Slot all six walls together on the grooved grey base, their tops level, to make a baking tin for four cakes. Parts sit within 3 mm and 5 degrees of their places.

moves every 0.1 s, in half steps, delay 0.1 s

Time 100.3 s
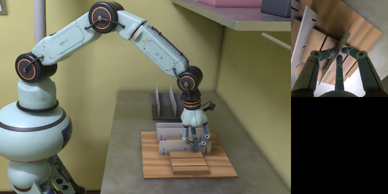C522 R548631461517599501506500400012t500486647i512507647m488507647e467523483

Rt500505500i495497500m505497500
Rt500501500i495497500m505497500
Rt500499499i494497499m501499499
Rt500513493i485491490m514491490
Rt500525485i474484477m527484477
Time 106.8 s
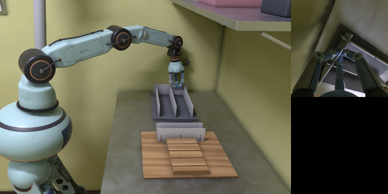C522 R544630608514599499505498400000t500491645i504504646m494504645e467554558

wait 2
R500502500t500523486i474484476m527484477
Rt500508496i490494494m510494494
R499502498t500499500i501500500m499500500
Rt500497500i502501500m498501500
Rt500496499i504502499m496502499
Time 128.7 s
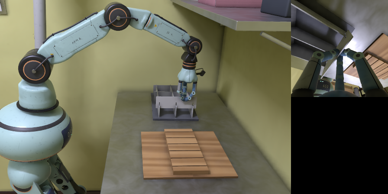C522 R546621540495600499503499400000t500491646i505504645m496504645e471526522

R500510500
R500506500
R500504500
hold
R502504500
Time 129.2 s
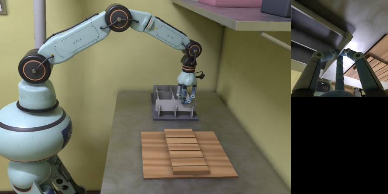C522 R546624540495600499503499400000t500491646i505504645m496504645e471527522

R500508500
R500514500
R500518500
R500520500
R500520500
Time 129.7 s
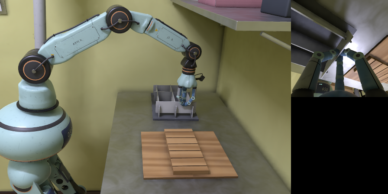C522 R546627540496600499503499400000t500491646i505504645m496504645e472529522

R500518500
R500512500
R500508500
R500506500
hold
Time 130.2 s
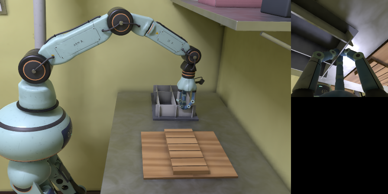C522 R546631540496600499503499400000t500491645i505504645m496504645e473531523

hold
Rt500516491i481489486m519489485
R499506498t500499500i499500500m501500500
Rt500498500i502501500m498501500
Rt500496500i503501500m497501500
R500504500t500490500i509504500m490505500
Rt500488500i509505500m490505500
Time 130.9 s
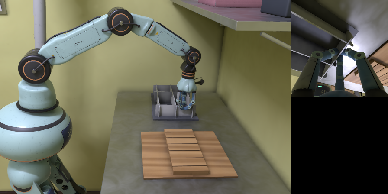C522 R546631540495600499503499400004t500488646i508506646m493505646e473531523

Rt500493501i508504501m491505501
Rt500499501
R500498500t500501500m497501500
R500496498
R500490498
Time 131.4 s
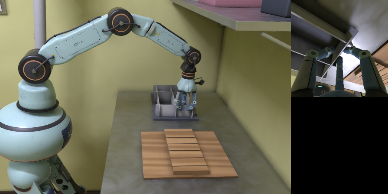C522 R546631540495600499503499400025t500479647i517510646m483511647e473531523

R500482498
R500476500i501500500
R500470500
R500464500
R500462500
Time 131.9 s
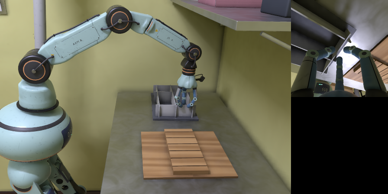C522 R546625540496600499503499400026t500479646i518510646m482511646e471527522

R488454497
R467442494
R439442489
R412454482
R394466478
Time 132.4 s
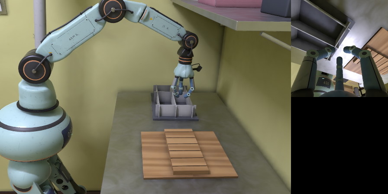C522 R539613538496600499503499400026t500479646i518510646m482511646e464516520

R390474477
R396478478
R408480481
R429486487
R453492490
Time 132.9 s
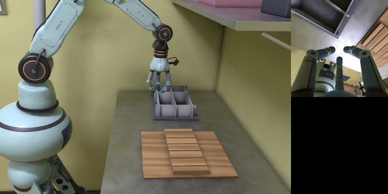C522 R512605532496600499504499400026t500479646i518510646m482511646e443496515

R474496496
R490498498
hold
hold
hold
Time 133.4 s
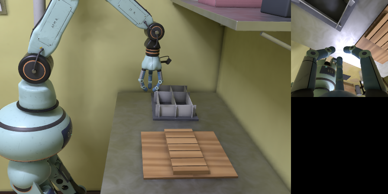C522 R505604530496600499503499400026t500479646i518510646m482511646e438492514

hold
hold
hold
hold
hold
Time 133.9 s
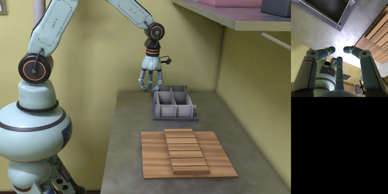C522 R505604530495600499503499400026t500479646i518510646m482511646e438493514

hold
hold
hold
hold
hold
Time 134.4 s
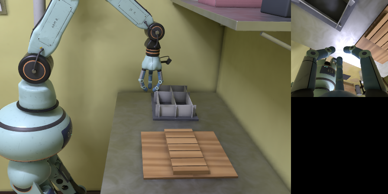C522 R505604530495600499503499400026t500479646i518510646m482511646e438493514

done
